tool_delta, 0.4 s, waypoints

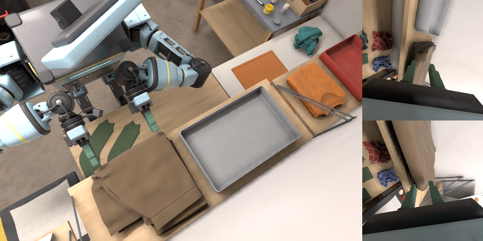R -197 791 149, 49 38 -78, 21 -92 -32, 32. L -12 788 267, 48 37 -79, 20 -93 -31, 32. Base. Camera 1988, 10 93 35, 99 -10 0

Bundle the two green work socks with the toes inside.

R499500497500500500500 L500499497500501500500 B500500500
